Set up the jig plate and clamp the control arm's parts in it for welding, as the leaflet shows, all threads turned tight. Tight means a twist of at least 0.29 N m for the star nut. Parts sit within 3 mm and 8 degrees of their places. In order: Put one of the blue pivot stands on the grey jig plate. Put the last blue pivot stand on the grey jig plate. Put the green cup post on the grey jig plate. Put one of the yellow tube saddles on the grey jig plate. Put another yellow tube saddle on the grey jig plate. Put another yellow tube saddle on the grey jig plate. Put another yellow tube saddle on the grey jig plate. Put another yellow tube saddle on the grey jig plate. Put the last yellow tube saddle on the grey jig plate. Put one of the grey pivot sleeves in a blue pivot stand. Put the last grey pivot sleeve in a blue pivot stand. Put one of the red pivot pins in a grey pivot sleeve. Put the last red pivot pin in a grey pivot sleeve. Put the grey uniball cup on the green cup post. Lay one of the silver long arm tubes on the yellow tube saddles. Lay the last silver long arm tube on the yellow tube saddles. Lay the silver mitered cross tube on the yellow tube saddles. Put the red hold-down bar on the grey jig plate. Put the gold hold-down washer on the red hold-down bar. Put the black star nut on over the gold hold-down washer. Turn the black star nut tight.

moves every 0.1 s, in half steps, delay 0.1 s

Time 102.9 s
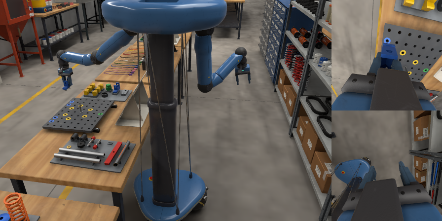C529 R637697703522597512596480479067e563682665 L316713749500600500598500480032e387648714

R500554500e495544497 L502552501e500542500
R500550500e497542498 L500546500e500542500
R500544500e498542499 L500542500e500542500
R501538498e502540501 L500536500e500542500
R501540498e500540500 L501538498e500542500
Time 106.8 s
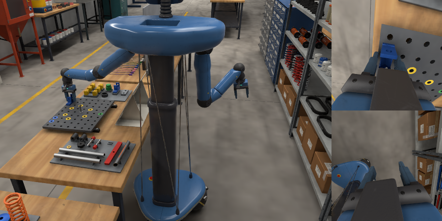C529 R637723703522597512596480479067e563709665 L316746749500600501598500480048e387674715

L500476500
L502456501
L507442504
L519438511
L547452530
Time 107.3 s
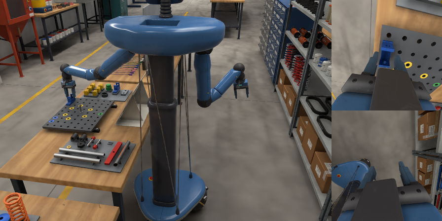C529 R637723703522597512596480479067e563709665 L317735750500600501598500480048e389676714

L573470550
L589486562
L594494565
L595498563
L593498562
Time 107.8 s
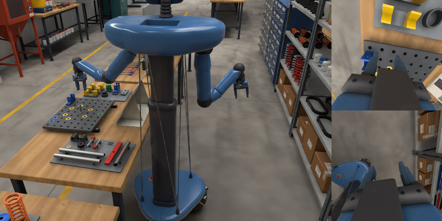C529 R637723703522597511596480479067e563709665 L338729765499600501598501480048e401685718

L593498562
L593500562
L592500564
L594500565
L594498565
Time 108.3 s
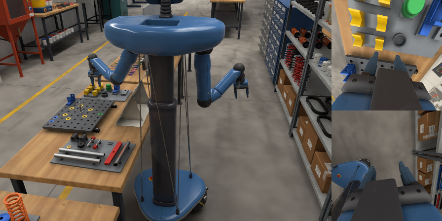C529 R637723703522597511596480479067e563709665 L364729782500600500598500480048e414691724

L593498562
L592500561
L590502560
L584506559
L573512550
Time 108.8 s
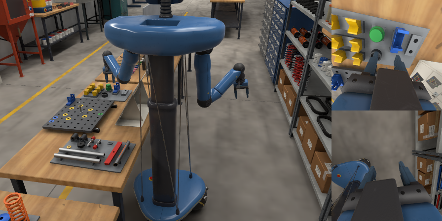C529 R637723703522597512596480479067e563709665 L390729799500600500598500480048e425692730

L544516531
L518516513
L503510502500500500500
hold
hold
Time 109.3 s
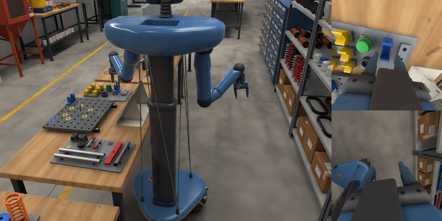C529 R637723703522597512596480479067e563709665 L398733805500600500598500480048e430691734

hold
hold
L497520501
L496540502
L497556501
L498562499
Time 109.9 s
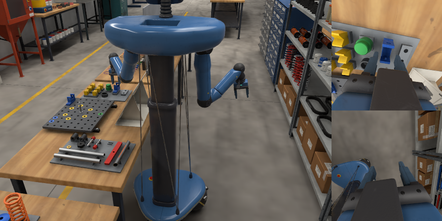C529 R637723703522597512596480479067e563709665 L398737806500600500598500480048e430691733

L500548500
L500528500
L500512500
hold
hold
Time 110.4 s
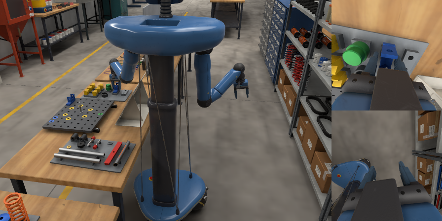C529 R637723703522597512596480479067e563709665 L397748806500600500598500480048e430692732

L500498500500500500472
hold
hold
hold
hold
hold
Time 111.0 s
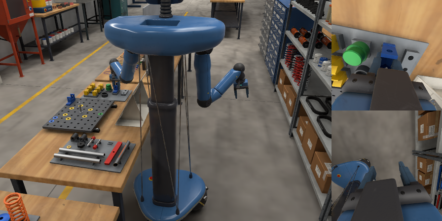C529 R637723703522597512596480479067e563709665 L397748806500600500598500480032e430692732

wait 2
L500478500
L500454500
L496438495500498500500
L488434488500492500500
L465450465498472499500
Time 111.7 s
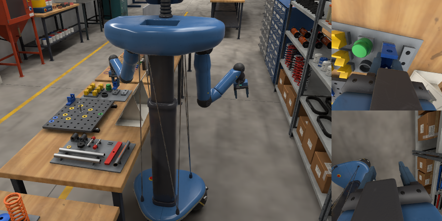C529 R637723703522597511596480479067e563709665 L397738805500600500598500481031e430692733

L441470442498454499500
L428486429500446500500
L424494427500442500500
L425500426500440500500
L427500427500442500500
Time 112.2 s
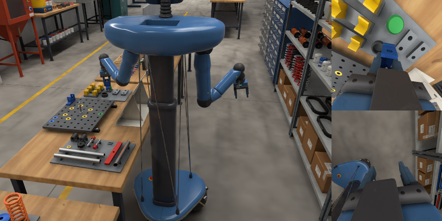C529 R637723703522597512596480479067e563709665 L379732788500600500596500527031e424694726

L430502426500442500500
L431500424499442502500
L430500422497442501500
L432500423498442499500
L433500421500442500500
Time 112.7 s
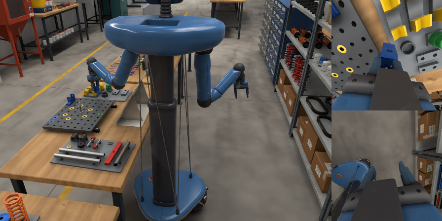C529 R637723703522597512596480479067e563709665 L360733767500600500567500575031e417696716

L434500419499442502500
L436500420499442502500
L437500421500442500500
L439502418500442500500
L438500417499442502500
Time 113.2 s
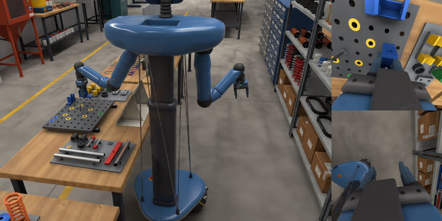C529 R637723703522597512596480479067e563709665 L342734745501600500516500599031e410695708

L439500415499442502500
L443500415500442500500
L443500415500442500500
L443500415499444502500
L445502412499444502500
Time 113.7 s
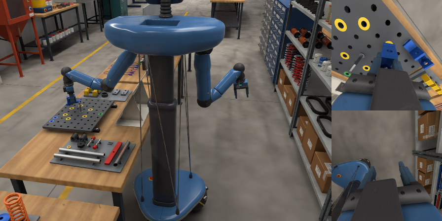C529 R637723703522597512596480479067e563709665 L325735721501600500461500592031e401692700

L445502412500442500500
L446500410500440500500
L448500411499442502500
L449502409499442502500
L451502410500444500500
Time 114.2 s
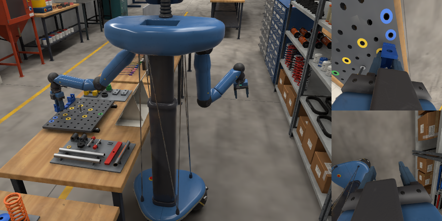C529 R637723703522597512596480479067e563709665 L310736697500600500418500557031e391685690

L457508416500448500500
L463514429499454502500
L477518456499472502500
L490516482499488502500
L498510496
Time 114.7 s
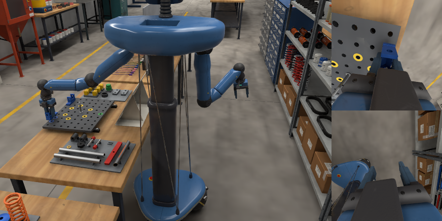C529 R637723702522597512596480479067e563709665 L301740679500600500402500521031e381675681

hold
hold
hold
L502498501
hold
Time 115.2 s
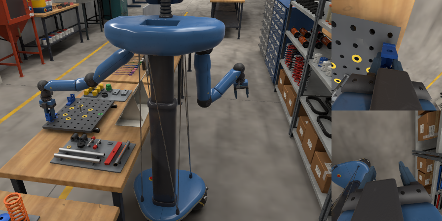C529 R637723703522597512596480479067e563709665 L301741678500600500402500520031e381675681

hold
hold
L500500500
L500504500498500499500
L500506500
L500506500
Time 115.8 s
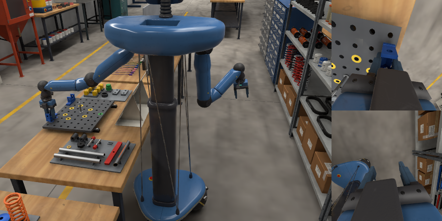C529 R637723703522597512596480479067e563709665 L301742679500600499402500521031e380675681

L500506500
L500508500
L500512500
L499510502
L499506502
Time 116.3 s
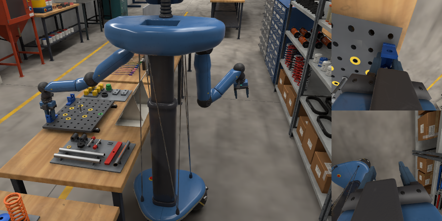C529 R637723703522597512596480479067e563709665 L301744678500600499402501521031e380674681

L502506501500500500516
L500504500
L500502500502500501500
hold
hold
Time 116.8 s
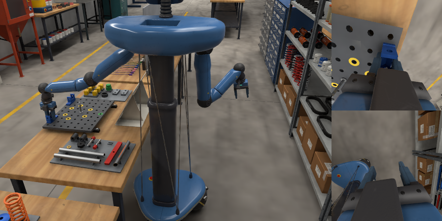C529 R637723703522597512596480479067e563709665 L301746678500600499402500521037e380674681

hold
hold
hold
L502482501
L502464501
L505440508
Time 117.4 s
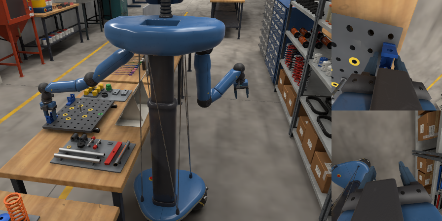C529 R637723703522597512596480479067e563709665 L301744679500600499402500521047e380674681

L514428515
L530440532
L541460548500500500500
L552470561
L559474565
